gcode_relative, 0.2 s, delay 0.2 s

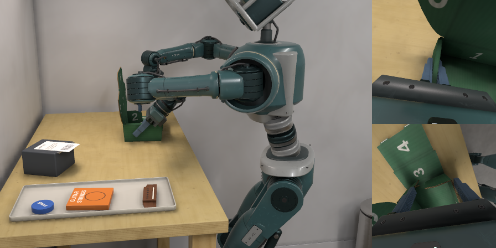R 495 -149 69, 0 -3 -100, -99 -15 0, 91. L 472 66 34, 66 25 -71, 36 -93 0, 9. Base. Camera -157 1500 512, 28 -92 -27, -96 -29 0

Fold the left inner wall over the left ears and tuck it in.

T1 G91 G1 X0.0 Y0.0 Z0.0 A0.0 B0.0 C0.0 S90.2
T2 G91 G1 X-0.8 Y-0.3 Z-1.8 A0.1 B0.2 C-0.2 S7.5
